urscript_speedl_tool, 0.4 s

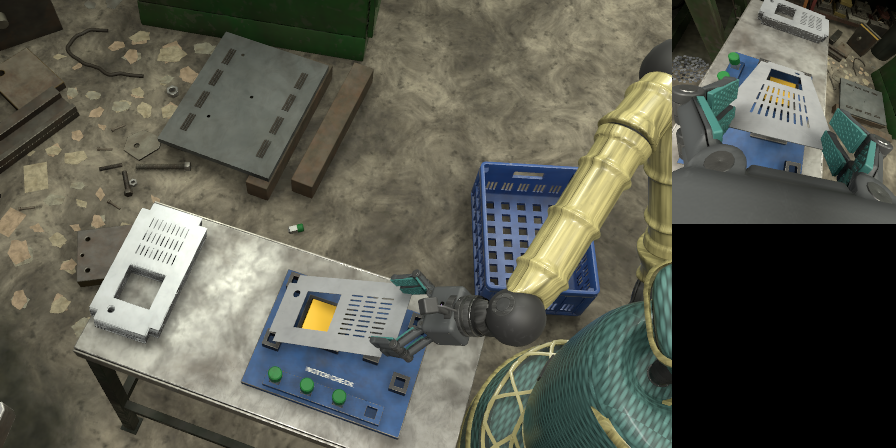R 120 1146 453, -73 63 25, 33 0 94, 103. Base. Camera 1927, 2 88 48, 100 -2 0

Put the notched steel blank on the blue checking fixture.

speedl(in_tool([-0.116, 0.000, 0.027, 0.00, 0.29, 0.02]), a=5)
rq_move(42)
set_base([0.000, 0.000, 0.000])
